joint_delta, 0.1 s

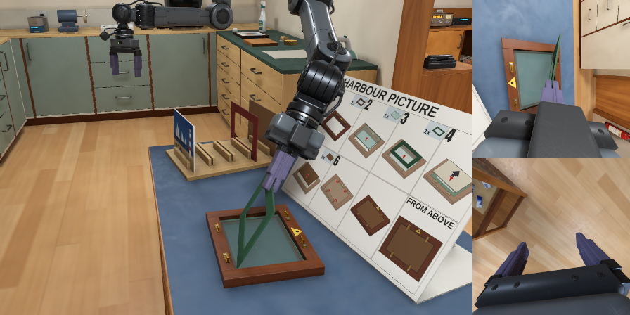R joints 4 -3 5 95 18 -95 122, 461 -269 992, 7 9 -99, 57 -82 -3, 94. L joints 29 29 64 33 -23 -46 14, 501 736 974, 59 14 -80, 74 -48 47, 2. Torso joints 673. Base. Camera 900 1295 1319, -46 -79 -39, -86 50 0

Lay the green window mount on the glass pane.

R500500500500500500500500 L498483493514524511511499 B500500500
